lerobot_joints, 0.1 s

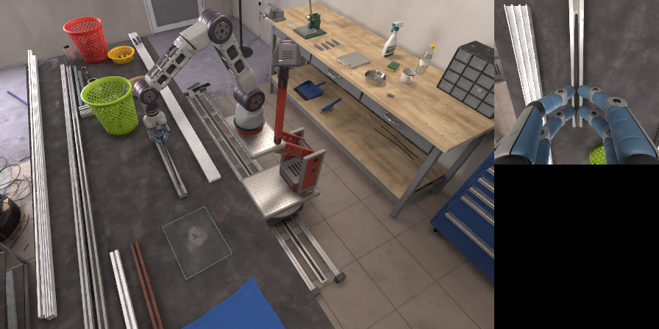R joints -7 16 107 0 57 6, 698 59 1186, 0 0 -100, 100 2 0, 3, tips 18 -9 148, 18 9 148, -18 9 148, -18 -10 148. Torso joints 531. Base. Camera 779 1114 2121, -29 -59 -76, -89 46 -1
{"j1.pos": -6.7, "j2.pos": 16.0, "j3.pos": 107.1, "j4.pos": 0.2, "j5.pos": 56.9, "j6.pos": 5.6, "grip.pos": 2, "thumb_x.pos": 18.4, "thumb_y.pos": -9.3, "thumb_z.pos": 147.8, "index_x.pos": 18.4, "index_y.pos": 9.4, "index_z.pos": 147.5, "middle_x.pos": -18.4, "middle_y.pos": 9.1, "middle_z.pos": 147.6, "ring_x.pos": -18.4, "ring_y.pos": -9.8, "ring_z.pos": 147.6, "t1.pos": 531.3, "forward.pos": 0.0, "left.pos": 0.0, "turn_left.pos": 0.0}

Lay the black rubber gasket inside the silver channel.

{"j1.pos": -6.7, "j2.pos": 17.0, "j3.pos": 108.3, "j4.pos": 0.2, "j5.pos": 54.7, "j6.pos": 5.6, "grip.pos": 0, "thumb_x.pos": 18.3, "thumb_y.pos": -1.5, "thumb_z.pos": 144.8, "index_x.pos": 18.4, "index_y.pos": -1.0, "index_z.pos": 143.1, "middle_x.pos": -18.4, "middle_y.pos": -1.7, "middle_z.pos": 143.2, "ring_x.pos": -18.4, "ring_y.pos": 0.2, "ring_z.pos": 143.6, "t1.pos": 531.2, "forward.pos": 0.0, "left.pos": -0.2, "turn_left.pos": 0.0}
